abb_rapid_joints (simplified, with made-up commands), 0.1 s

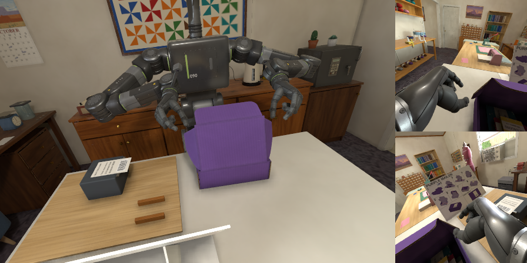R joints 56 48 -70 141 0 -99 143, 450 -147 194, 72 45 -53, 59 -80 11, 17, tips 15 25 124, 15 69 125, 6 44 74, -10 40 66, -21 39 60. L joints 46 65 -52 135 21 -60 113, 470 185 181, 46 -57 -68, -87 -46 -20, 17, tips 15 -24 124, 15 -69 125, 6 -43 74, -10 -40 66, -21 -39 60. Torso joints 338. Base. Camera 976 -146 458, -87 9 -49, 16 98 -10
T_ROB_R: MoveAbsJ [56.1,47.6,-70.0,141.3,-0.2,-99.0,143.2], v10, fine, tool0;
T_ROB_R: g_MoveTo 16.6;
T_ROB_R: Set_thumb [14.6,24.7,124.3];
T_ROB_R: Set_index [15.2,68.8,125.1];
T_ROB_R: Set_middle [6.4,43.9,74.4];
T_ROB_R: Set_ring [-9.8,40.1,66.3];
T_ROB_R: Set_little [-21.3,39.4,59.6];
T_ROB_L: MoveAbsJ [46.2,65.0,-52.3,134.5,21.0,-60.4,112.7], v10, fine, tool0;
T_ROB_L: g_MoveTo 16.7;
T_ROB_L: Set_thumb [15.0,-24.4,124.1];
T_ROB_L: Set_index [15.3,-68.9,125.3];
T_ROB_L: Set_middle [6.3,-43.3,73.8];
T_ROB_L: Set_ring [-9.7,-40.3,66.2];
T_ROB_L: Set_little [-21.2,-39.3,59.8];
Set_torso [338.2];
Set_base [0.0,0.0,0.0];

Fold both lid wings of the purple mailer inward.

T_ROB_R: g_MoveTo 16.8;
T_ROB_R: Set_thumb [14.6,24.5,124.4];
T_ROB_R: Set_index [15.1,69.1,125.1];
T_ROB_R: Set_little [-21.1,39.5,59.7];
T_ROB_L: MoveAbsJ [43.7,58.7,-51.4,137.3,12.2,-71.5,122.0], v300, fine, tool0;
T_ROB_L: g_MoveTo 17.0;
T_ROB_L: Set_thumb [15.6,-23.9,124.1];
T_ROB_L: Set_index [15.2,-69.0,125.0];
T_ROB_L: Set_middle [6.3,-43.2,73.9];
T_ROB_L: Set_ring [-9.7,-40.4,66.3];
T_ROB_L: Set_little [-20.9,-39.3,59.9];
